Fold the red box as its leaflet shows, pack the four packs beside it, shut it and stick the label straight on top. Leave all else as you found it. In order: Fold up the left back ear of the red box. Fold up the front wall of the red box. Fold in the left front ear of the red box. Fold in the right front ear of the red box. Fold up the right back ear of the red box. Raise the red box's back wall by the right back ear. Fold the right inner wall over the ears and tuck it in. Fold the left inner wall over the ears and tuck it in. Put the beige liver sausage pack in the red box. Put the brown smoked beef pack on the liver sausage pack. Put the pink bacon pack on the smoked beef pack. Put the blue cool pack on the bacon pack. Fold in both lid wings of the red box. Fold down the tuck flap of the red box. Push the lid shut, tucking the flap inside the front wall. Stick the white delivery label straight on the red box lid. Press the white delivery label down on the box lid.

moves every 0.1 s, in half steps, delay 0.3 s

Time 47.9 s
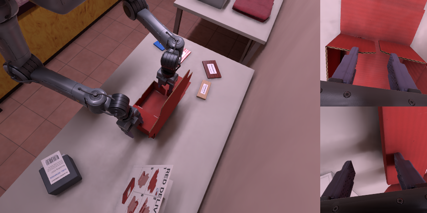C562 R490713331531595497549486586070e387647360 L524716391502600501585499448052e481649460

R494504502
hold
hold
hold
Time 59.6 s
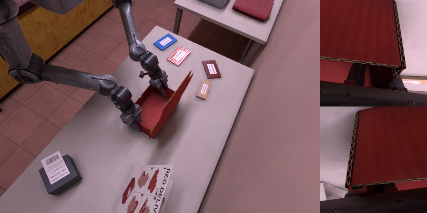C562 R493731338536588470556506583016e392648359 L527728391546586479550495586026e464648476

L503518508
hold
hold
hold
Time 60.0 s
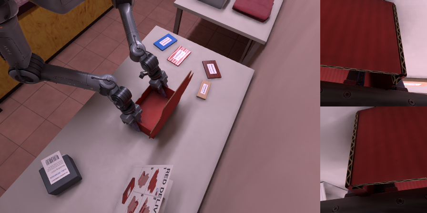C562 R493731338536588470556506583016e392648359 L527729391545587480550495586027e464648475

hold
hold
hold
L502514502501498492497
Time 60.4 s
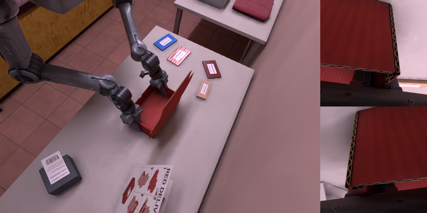C562 R493731338536588470556506583016e392648359 L527730392543588479551496586015e464648476

hold
L502516502
L504520502
L502524502500498494508
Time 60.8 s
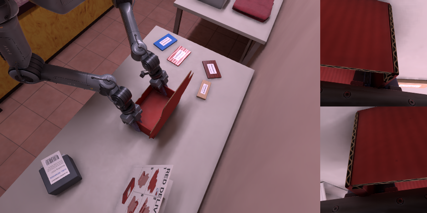C562 R493731338536588470556506583016e392648359 L527730392543588479551495586015e464648476

L502526502
L502528502498498494508
L502526502498500494500
L502524502
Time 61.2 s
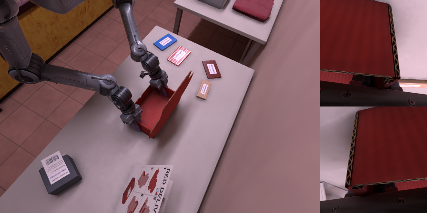C562 R493731338536588470556506583016e392648359 L527730392544588480550494586017e464648475

hold
hold
R498506496496498494519 L502506500496500494519
R500490498497498492500 L500492498494502496500
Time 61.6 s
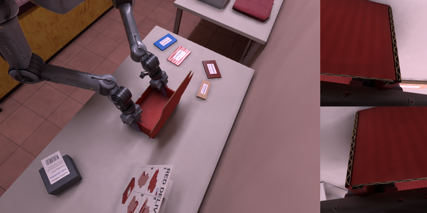C562 R493731338536588470556506583016e392648359 L527731392544588480550494586016e464648475

R502486498497498492500 L500488498
R504482498500498494500 L500484496496502500500
R504464498510498505500 L502464494501502512500
R500440498517498517518 L502440498506502523507
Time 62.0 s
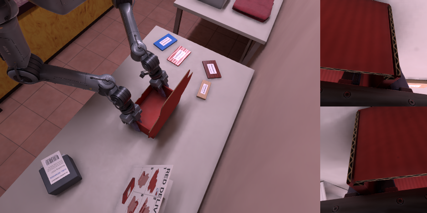C562 R493729338538588470555505584016e390648359 L527729393544587479551495586035e464648477

R495428492518498521500 L505428508510502525500
R487426485515496519508 L511428519510504523509
R475434480511486511500 L522436528511510517500
R468448478510474501500 L538452531511518513503
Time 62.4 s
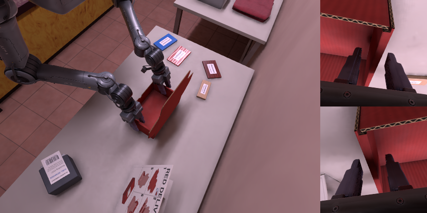C562 R493718337530593480553501584042e390648357 L527718393531593482553499585042e464647477

R463466481506464494500 L556476528511534509500
R465482485505462490500 L564496523512544505500
R479494492503476492500e503484572 L545502513506530502500
R492500499500492496500e483498491 L518502505502510500500
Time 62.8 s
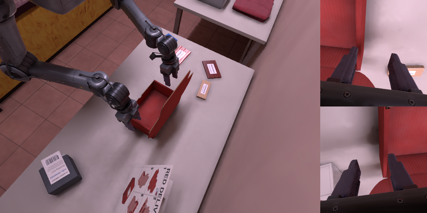C562 R486705333530595492537496593050e385645367 L535707399519597486565498576055e462648472

Re474506446 L498504500
Re478506442
Re482506443
Re485504439
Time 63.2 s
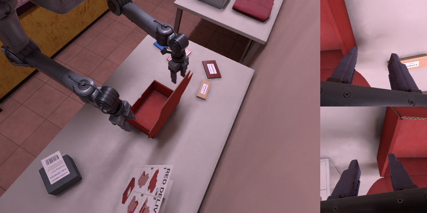C562 R483704332534594496527494596050e383644372 L541707400516598486575497566055e463649466

Re487502437
R492500497502490496497e491498465 L516502503502512500503
R476496494503466488496e497498512 L549506512506534502500
R465492491505450482500e499498518 L577508520510550503507
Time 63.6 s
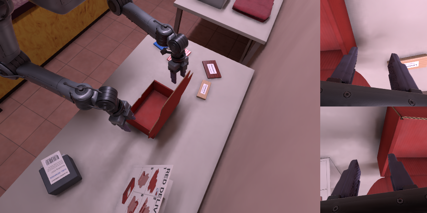C562 R483704332534594496527494596050e379644357 L541707401516598487575497566055e463649467

R457490491505446480500 L585508522512556503500
R455490491507444481500 L585508522512558505503
R455490491507442481500e461482403 L583508522512558505500
R457488489505444480497e447462374 L583508522512556503503
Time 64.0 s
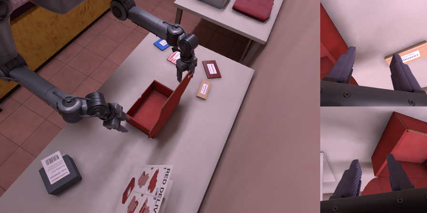C562 R477703330544589511495491599046e377643357 L555709404510599489592495538062e472650456

R455490489505444480496e446446366 L582508524512556503500
R453490488506444478500e461442379 L584508524510558503504
R453490488506444478500e476442390 L586506525510558503500
R453488490505444480500e492442397 L571504521510544503500
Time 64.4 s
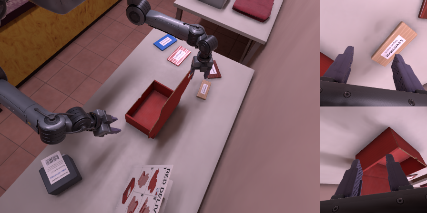C562 R466700328547582534453490588042e367636333 L573711409503600495600497494068e492647451

R451488488505444480500e503444404 L535502511506522500500
R457492489505454484500e508454426
R476496494503478492500e507476462 L494504500
R496500502502494498500
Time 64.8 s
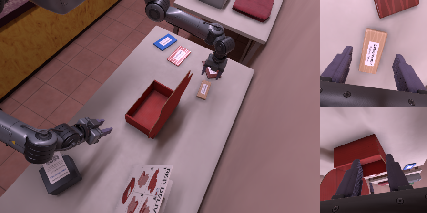C562 R456698326539573556420497560042e364623311 L588711413500600500593500462072e510641451

hold
hold
hold
R500500500
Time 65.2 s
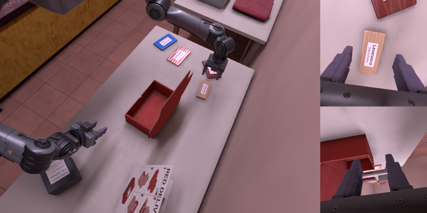C562 R453697325536571561414499551042e365620306 L587712413501600501593500462072e509641451

R500500502
L498500500
hold
hold
hold
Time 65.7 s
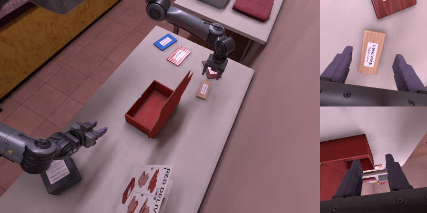C562 R453697325536571561414499551042e365620306 L587712413501600500593500462072e509641451

L494536477
L485572457500502502497
L481580456
L486570467
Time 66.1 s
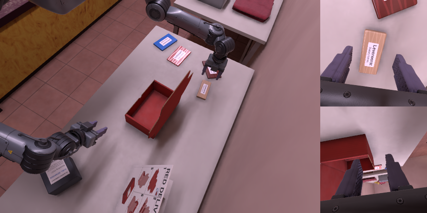C562 R453697326536571561414499551042e365620306 L586715411500600500593500463072e510641451

L493562483
L498550494
L500526500
L500508500500500498497
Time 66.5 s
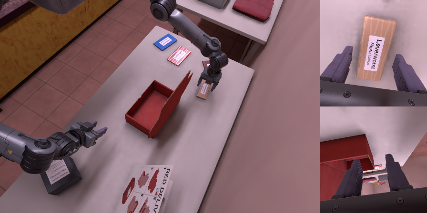C562 R453697325536571561414499551042e365620306 L583731404499600501592501462072e516637447

hold
L500500500500500500497
hold
L500498500500500500497
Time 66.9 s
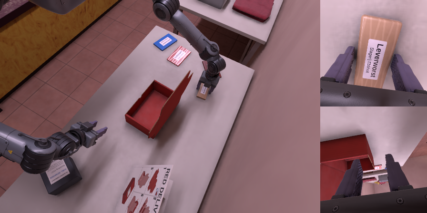C562 R453697325536571561414499551042e365620306 L583734404500600501592500462065e517636445

hold
L500500500500500500497
hold
L500500500500500500497
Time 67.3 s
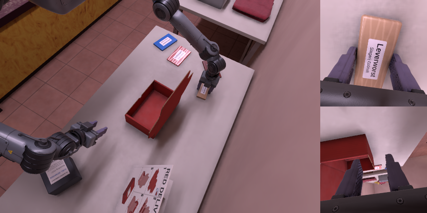C562 R453697325536571561414499551042e365620306 L583734404500600501592500462059e517636445

hold
L500502500500500500497
hold
L500500500500500500497
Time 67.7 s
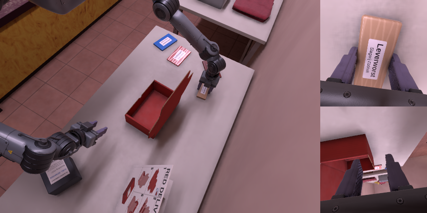C562 R453697325536571561414499551042e365620306 L583734404500600501592500462054e517636445

L498500500500500500497
L500500500500500500497
L500500500500500500497
L500500500500500500497
L500494500500500500497
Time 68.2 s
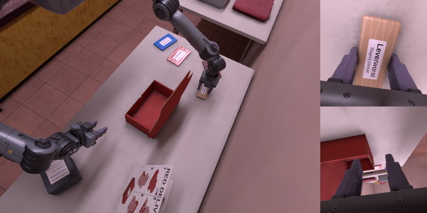C562 R453697325536571561414499551042e365620306 L583734404500600501592500462053e517636445

L496456502498500500497
L492416505498502500500
L472404524500506500497
L451412538500510500500
L426428549502512502500
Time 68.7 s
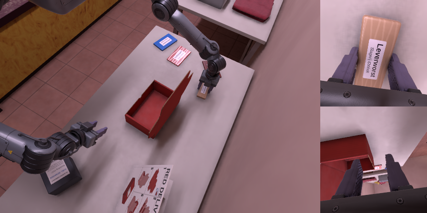C562 R453697325536571561414499551042e365620306 L583727404500600500592499461052e512640449

L408448547502512502500
L393470538502510500500
L382488527502510500500e377516511
L383498507500508502497e390506520
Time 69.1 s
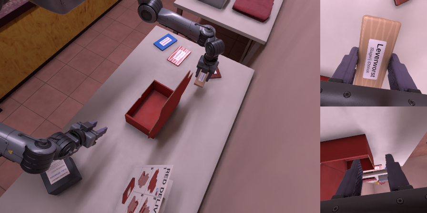C562 R453697325536571561414499551042e365620306 L570710412500600500589500455052e491648452

L391502484500506502500e412500523
L409502453500506502500
L425502428
L437502409
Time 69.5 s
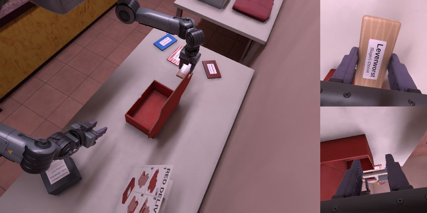C562 R453697325536571561414499551042e365620306 L546707416501600500586500449052e467650456

L439504399500502500500
L440502395
L440502395
L442502397
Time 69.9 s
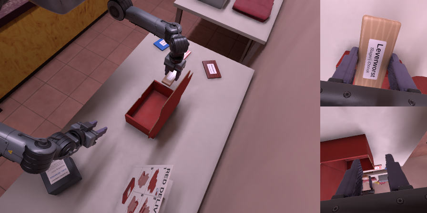C562 R453697325536571561414499551042e365620306 L529708400500600500585500447052e467650458

L443504399
L450516414
L463532435
L479556464
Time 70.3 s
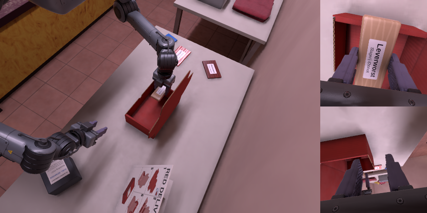C562 R453697325536571561414499551042e365620306 L516708377501600501584500446052e474650452

L493572487
L500578500
L502574500
L502556500
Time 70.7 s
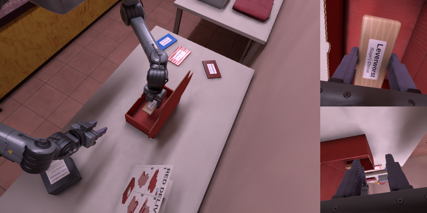C562 R453697325536571561414499551042e365620306 L509718365500600501584500446052e482649447

L502536502
L502518502500502500500
hold
hold
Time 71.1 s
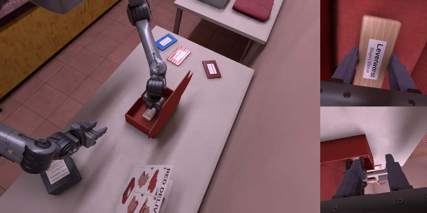C562 R453697325536571561414499551042e365620306 L509732365500600500584500446052e488648446

L498500500500500500512
hold
hold
L500500500
L500492500500500500514
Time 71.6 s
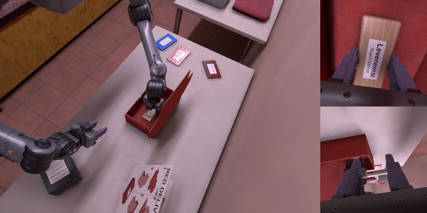C562 R453697325536571561414499551042e365620306 L509733365500600501584500446052e488648446

L500454498
L500416498500500500514
L502400502
L507406513500498500503
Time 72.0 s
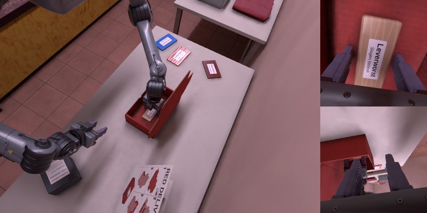C562 R453697325536571561414499551042e365620306 L509732365500600501584500446078e486648447

L525432542500492500500
L544460576500488500500
L560482603502484500500
L568494613502482500500
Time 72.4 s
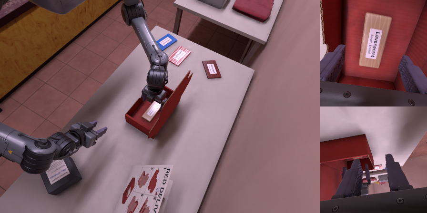C562 R453697325536571561414499551042e365620306 L510711367500600499585499447094e476649449

L570498616500480500500
L570500616500480500500
L572500612502480500500
L578502606502478500500
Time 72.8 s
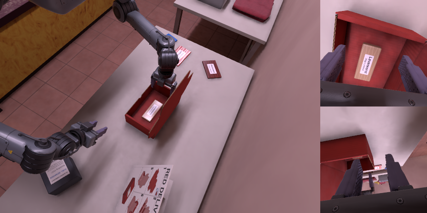C562 R453697325536571561414499551042e365620306 L524707389500600500591500458094e467650458

L589504597500476498500
L600506584500474498500
L611510573502472500500
L619512565502470500500
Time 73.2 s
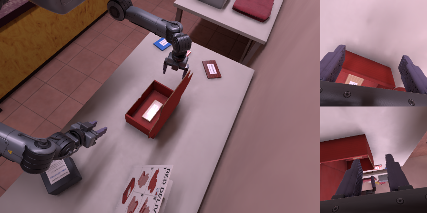C562 R453697325536571561414499551042e365620306 L540708414499600500596500473094e466650457

L622512563500468498500
L620512563500468498500
L620514561500470498500
L614512557500472498500
